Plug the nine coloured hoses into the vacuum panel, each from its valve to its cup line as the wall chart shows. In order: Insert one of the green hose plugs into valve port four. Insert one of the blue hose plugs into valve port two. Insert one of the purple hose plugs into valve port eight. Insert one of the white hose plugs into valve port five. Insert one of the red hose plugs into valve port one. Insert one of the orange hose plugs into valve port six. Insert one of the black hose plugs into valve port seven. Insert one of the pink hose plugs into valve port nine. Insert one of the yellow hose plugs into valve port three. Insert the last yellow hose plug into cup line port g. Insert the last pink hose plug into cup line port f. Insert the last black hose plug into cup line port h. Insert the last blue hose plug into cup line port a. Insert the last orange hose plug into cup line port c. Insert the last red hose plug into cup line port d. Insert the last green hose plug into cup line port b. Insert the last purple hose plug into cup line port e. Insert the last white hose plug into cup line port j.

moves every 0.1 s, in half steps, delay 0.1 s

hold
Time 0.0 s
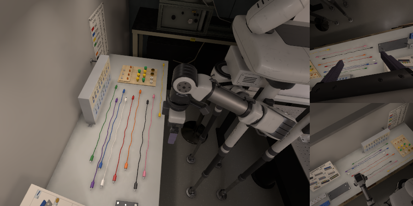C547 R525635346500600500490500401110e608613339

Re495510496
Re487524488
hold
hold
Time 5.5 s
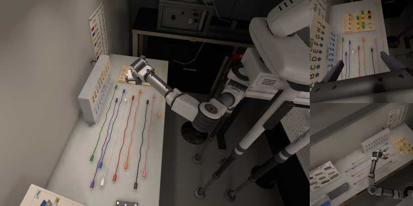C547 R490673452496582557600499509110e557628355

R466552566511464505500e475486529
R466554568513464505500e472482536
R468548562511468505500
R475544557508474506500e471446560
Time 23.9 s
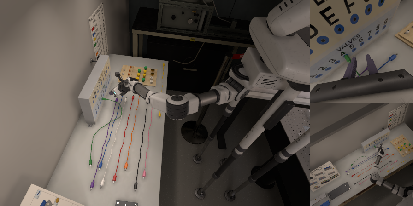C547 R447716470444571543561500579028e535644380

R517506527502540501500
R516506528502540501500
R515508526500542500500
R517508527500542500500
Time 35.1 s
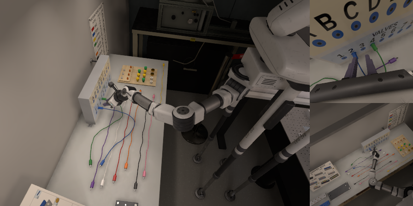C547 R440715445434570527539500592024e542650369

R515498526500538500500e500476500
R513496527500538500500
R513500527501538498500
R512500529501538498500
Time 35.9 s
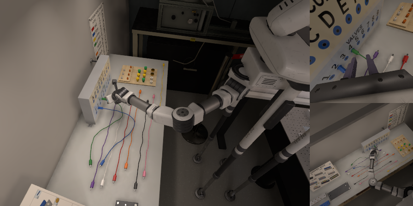C547 R446715456458570557581500559028e542655370

R512504529500538500500
R514506529500538500500
R512508529500538500500
R512512529498538499500
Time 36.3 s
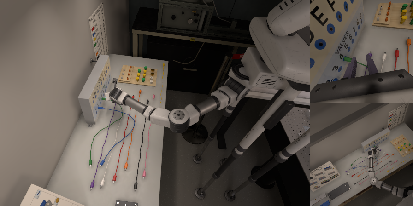C547 R448716462475570567594500535028e539663375

R512516529498538499500
R512524529500538500500
R509532525500536500500
R508540518500528500500
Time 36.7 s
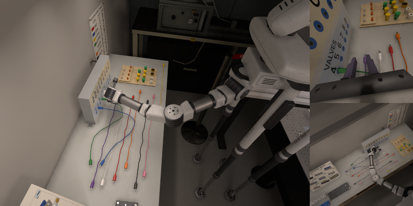C547 R451719468494571571600500508028e535667386

R506544511500516500500
R504538506
R501520503
R500506500
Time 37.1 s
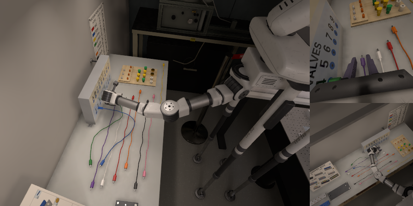C547 R452727471504570571600499494028e532671396

hold
hold
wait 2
R498512499500502500500
R499524497
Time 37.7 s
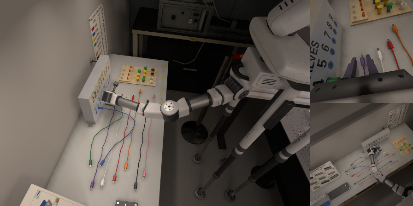C547 R452729471504571571600500494028e532672396

R498534499
R498536499
R500528500499500502500
R500520500
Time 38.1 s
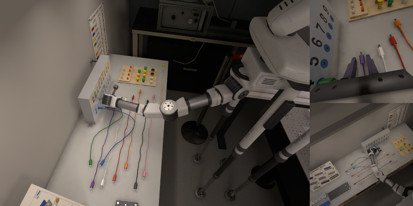C547 R452735471505571571600500494028e532674399

R501510498
hold
R500502500
R499502502501500498471
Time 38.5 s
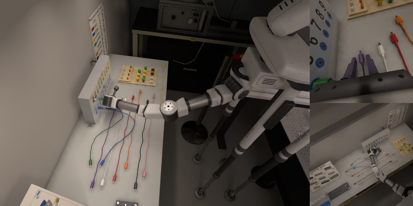C547 R452737470504571570600501494028e533675399

hold
R500500500500500500500
hold
hold
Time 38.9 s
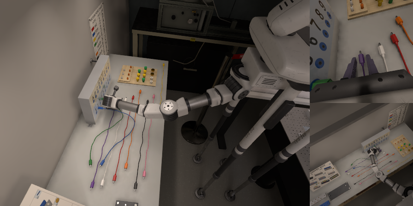C547 R452737471504571570600500494026e533675400

hold
hold
hold
R500474500
R501444507
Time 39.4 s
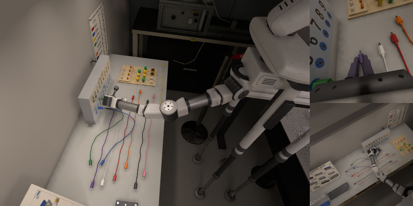C547 R452735471504571570600500494014e533675399

R503424529
R511424558
R518440583
R525458597
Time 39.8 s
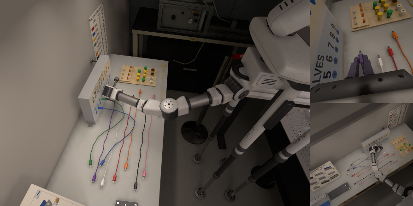C547 R453722479504571570600500494014e532669397

R536468597502494501500
R543468589500486500500
R540472571500476500500
R535476558500466500500
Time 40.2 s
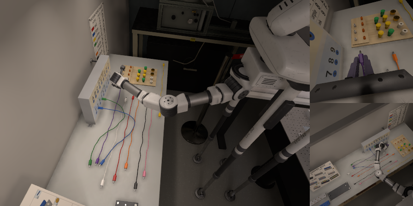C547 R461715498500571570600500500014e530665399

R527482550502460501500e498446480
R523484548502460501500e493432495
R518486546500460500500e489424515
R513488547500460500500e488414534
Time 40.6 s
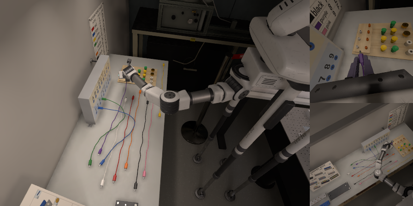C547 R467711508480571568596500527014e530655395

R508490544500460500500e490410550
R508490544500460500500e493422560
R503490545501458498500
R498492542501458498500
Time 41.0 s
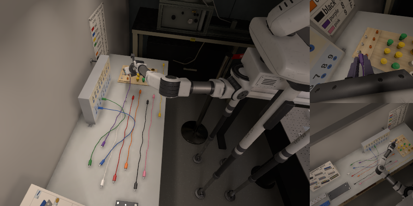C547 R469709518463571560585501553014e528638404

R485498520502458501500
R476500495501458503500
R474502474500458500500
R480504466500460500500
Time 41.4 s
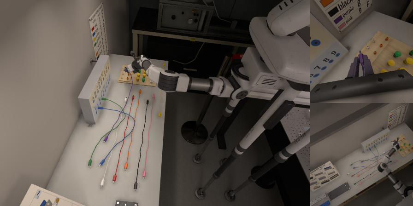C547 R465709520445571544563500578014e526638413

R480506459500460500500e498504504
R481508457500460500500
R480506455500460500500
R479508452500460500500
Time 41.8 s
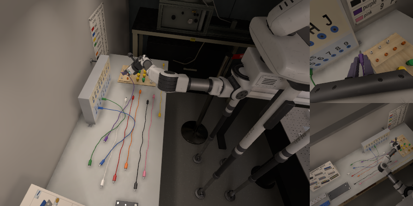C547 R461710512436571530542500591014e526638414

R476512449500458500500
R471520449500460500500
R459540457500472500500
R448558468498484499500
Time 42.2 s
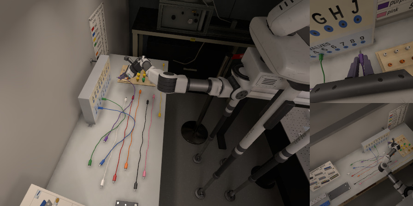C547 R456713502430571511515499599014e526641415

R450554484e496532524
R460538497499498502500
R476518501
R488506502
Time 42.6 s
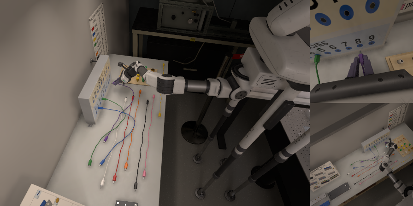C547 R446724499430571507510500600014e526649420

hold
hold
R499500502
hold
R500500500
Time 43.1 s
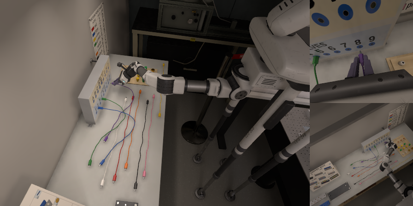C547 R445723499430571507510500600014e526649420

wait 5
R498500499
hold
hold
hold
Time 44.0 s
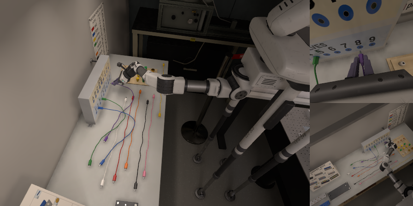C547 R445723499430571507510500600014e526649420

R490500503
R481500503501500498500
R479500504
R481500503500500500500
R483500504
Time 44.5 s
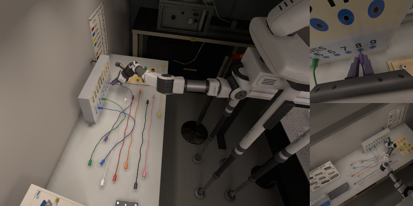C547 R442724500430571507510500600014e526650422

R480500501
R476500501
R474500500
R476500501
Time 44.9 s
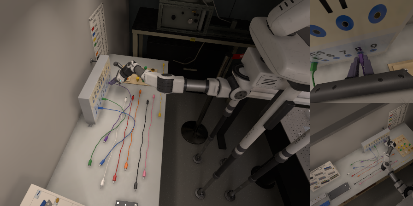C547 R440724500431572507510500600014e526651424

R478500502
hold
R483500499
R492500499
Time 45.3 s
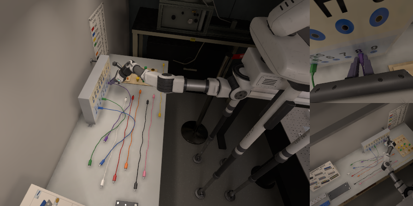C547 R438724500432573506510500600014e526652425

R499500497
R501500498
hold
hold
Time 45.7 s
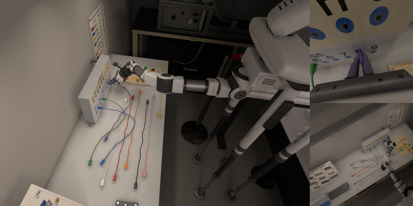C547 R438724500430571507510500600014e526651424

R501498498500500500510
hold
hold
hold
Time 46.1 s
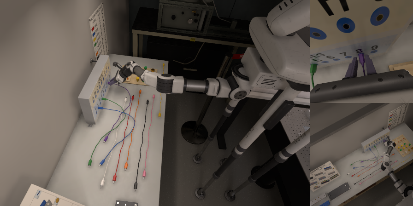C547 R438724500430571507510500599024e526651424

R502498501
R512486498500504500500
R521474496500512500500
R526470489500522500500
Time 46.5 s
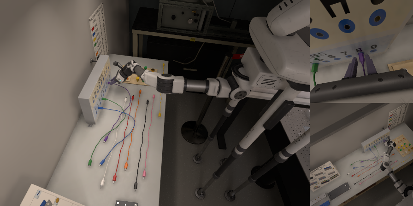C547 R440722500430571509512500599024e526650423

R528474485500532500504
R527484481500538500500e505470431
R527490481500538500500
R526494478500538500500
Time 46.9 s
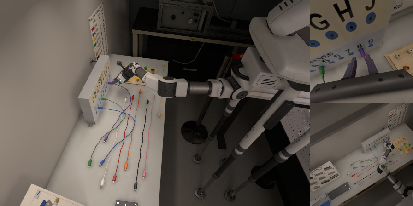C547 R447717496435571526537500593028e527643407

R524496479500540500500
R522500479501540498500
R522504479501538498500
R520504478501538498500
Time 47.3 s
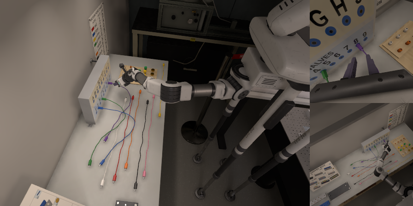C547 R451716492443571542559500581028e529640398

R522506479500540500500
R518506477500538500500
R517508479498538499500
R517506479500538500500
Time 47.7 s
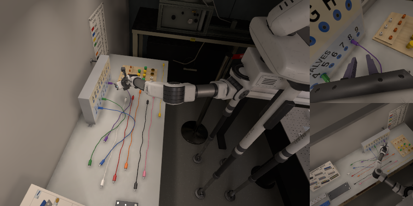C547 R455717488456571555578500562028e531636392

R521508481501540498500
R519508480500540500500
R521508481500542500500
R522508479500540500500
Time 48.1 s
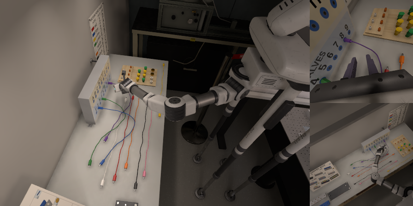C547 R459719483473571565592500538028e534651382

R520510478500540500500
R521512476500540500500
R522514477500540500500
R523516475502538501500
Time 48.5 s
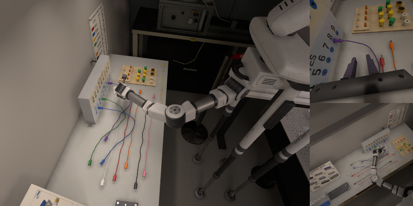C547 R463721478493571570599500511028e536662380

R523520475500534500500
R520532478500522500500
R515536485500510500500
R510528491
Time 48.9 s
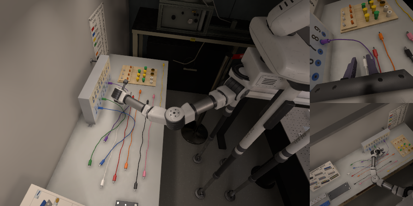C547 R467726474506570571600501490028e537668382

hold
R501502498
hold
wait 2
R500512500500502500500
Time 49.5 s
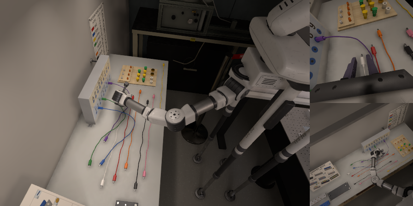C547 R468728473507571571600500490028e538670381

R498524499
R498532499
R500534500
R500528500
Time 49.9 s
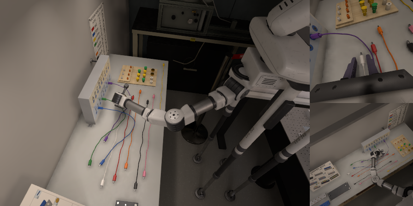C547 R468733472507571571599500489028e538672383

R500518500
R500508500
hold
hold
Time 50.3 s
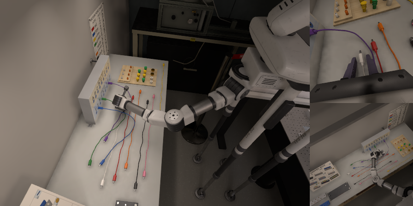C547 R468737473507571571599500489028e538674384

R500500500498500499471
hold
hold
hold
hold
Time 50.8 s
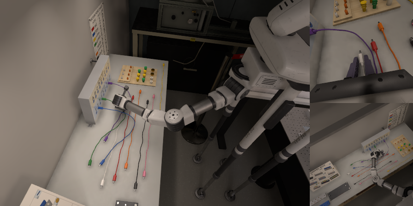C547 R468737473508571570599500489015e538674384

hold
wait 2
R503478499500496500500
R504456500500488500500
R504444500500478500500
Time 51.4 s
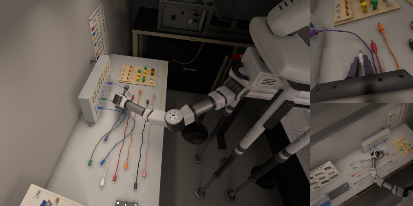C547 R468734472506571570600500491014e538673383

R504448500502468501500
R504452500502464501500
R503454497503462499500
R499456497501462498500e506430470
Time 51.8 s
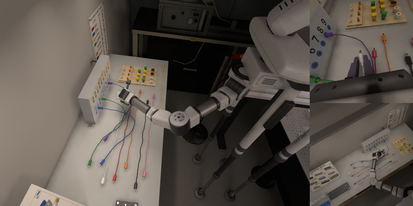C547 R469723472490571570599500514014e541665373

R496458498500460500500
R492462499500460500500
R488464497500462500500
R481468494500462500500
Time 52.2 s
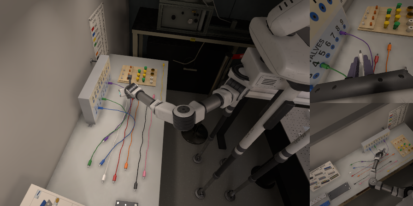C547 R468715472471571564591500541014e542649369

R477472493499460502500e491378542
R474478494500460500500e491412542
R472482495500460500500e495464524
R468488493501460498500
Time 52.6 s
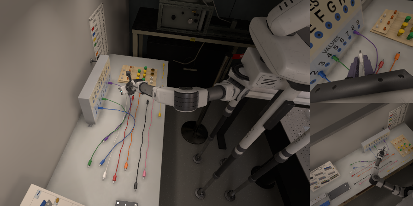C547 R464710471455571554577500564014e540627375

R464492492500460500500
R462496493500460500500
R461500495501458503500
R463508496501460503500
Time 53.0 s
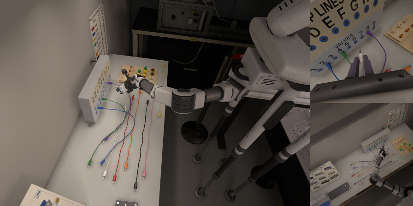C547 R456709469442571539556500583014e538631377

R467518497500460500500
R470528499500460500500e478534538
R474536500500460500500e477530547
R476544501499462502500e475530555
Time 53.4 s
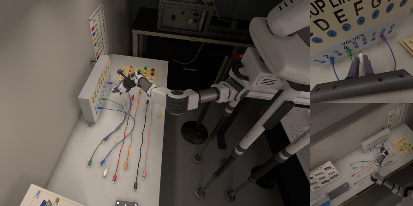C547 R449713469433571521530500596014e534640383

R475548503499466502500e477530556
R474544505500478500500
R473536502
R480522501
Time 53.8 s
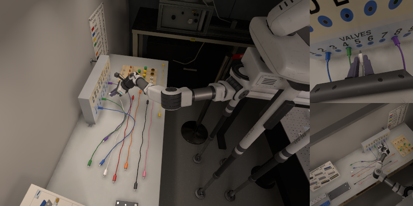C547 R444722470430571507510500600014e530646393

R490508503
hold
R497498501
hold
